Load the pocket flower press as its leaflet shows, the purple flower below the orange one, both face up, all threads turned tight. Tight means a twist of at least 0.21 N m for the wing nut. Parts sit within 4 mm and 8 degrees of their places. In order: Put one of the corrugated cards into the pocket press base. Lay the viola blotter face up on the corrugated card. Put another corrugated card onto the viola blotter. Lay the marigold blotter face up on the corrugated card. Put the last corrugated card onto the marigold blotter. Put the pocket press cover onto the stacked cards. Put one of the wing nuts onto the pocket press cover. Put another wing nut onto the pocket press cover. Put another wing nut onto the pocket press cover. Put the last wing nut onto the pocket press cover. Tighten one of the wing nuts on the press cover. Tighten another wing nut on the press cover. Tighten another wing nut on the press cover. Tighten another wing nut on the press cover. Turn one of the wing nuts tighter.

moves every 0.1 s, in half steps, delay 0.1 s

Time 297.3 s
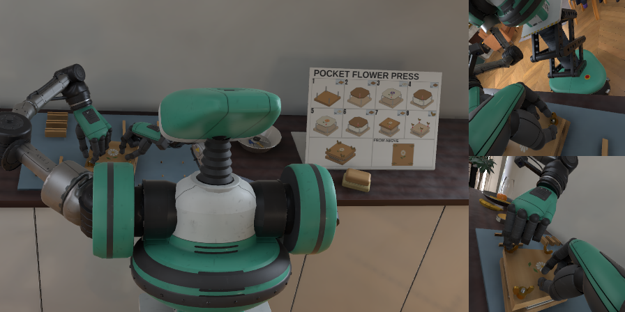C536 R461776613451587502429458556000t515537624i516558625m506544575r490540566l478539559e548788545 L438774603501600500424501566003t515467623i516441624m507457573r490460565l479461559e404720543

L499506504498528499500t499501501i499495501r500500501l500500501
L499502504500534500500t500497500
Rt494480502 L499502502500536500500t500498499i500504499e517492521
L499500502500536500500t501490497i502513497m500500498r500500498l500500498
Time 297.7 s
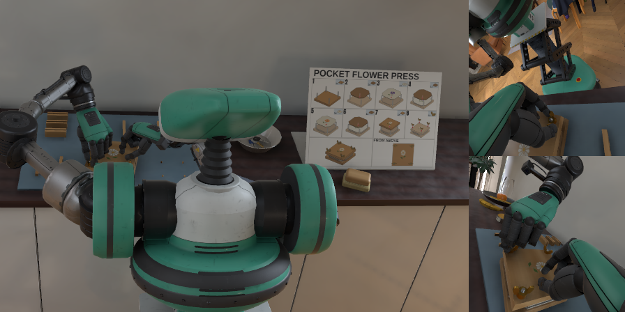C536 R461776613451587502429458556000t515537624i516558625m506544575r490540566l478539559e548788544 L438775603501600500439501579005t515467624i515437625m507457574r490460566l479461560e407721546

L501500502500536500500t501489497i503515496m500500497r500500497
L499500504498534499500t500490497i502513496m500500497r500500497l501500497
L499502504498534501500t499491497i502512496m500500497r500500497
L499502502499536502500t498490496i502514495m500500497r500500497l501499497
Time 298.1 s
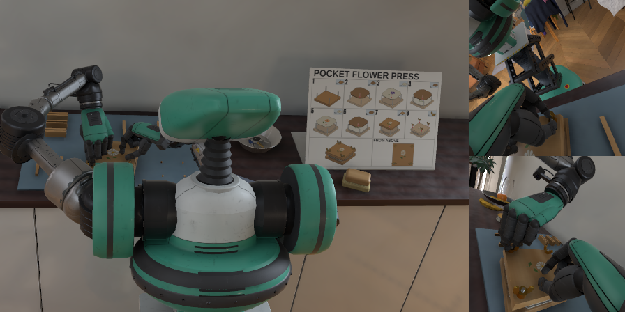C536 R461776613451587502429458556000t515537623i516558625m506544575r490540566l478539559e548788545 L438775603501600499462501592000t518463623i516441625m507456571r490460563l479461557e410720549

L499500502500536500500t499490496i503515494m500500497r500500497e513484512
Rt494480503 L498500501498536499500t497495499i502509497m500500497r500500497l500500498e515478512
L496500501500536500500t495498500i501507498m500500497r500499498l500499499
L496500501500536500500t494497499m500500499e510486509
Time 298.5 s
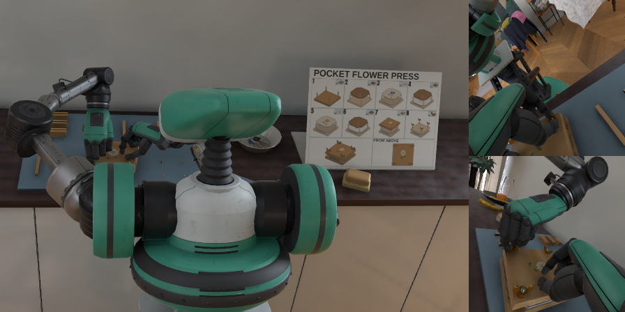C536 R461776613450587502429458556000t516537623i516558625m506544575r490540566l478539559e548788545 L439775603501600500491500600000t522464623i516440625m507456567r490460560l479460554e413717552

L495502503499534502500t494495498i502510497r500499500l500500501
L493502502499522502500t493493498i502511497e507488504
Lt493493498i502513496
Lt493492498i502514496l500500499
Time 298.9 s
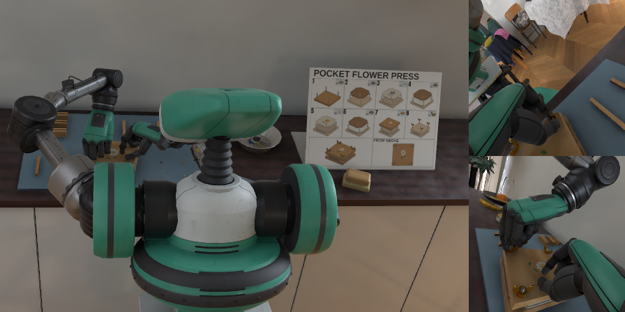C536 R461776613450587502429458556000t516537623i516558625m506544575r490540566l478539559e548788544 L439775603501600500507500600000t524463623i515440626m507456567r490459560l479460554e415715553

R501522502t493479503 Lt493490497i503515495m500500499r499499499
L493502502500498500500t495490497
L493502502500486500500t494495498i502510496m500500501r500500501l500500501
R499522504 L491502502499474502500t493501500i501503499m499500505r500500503l501501503
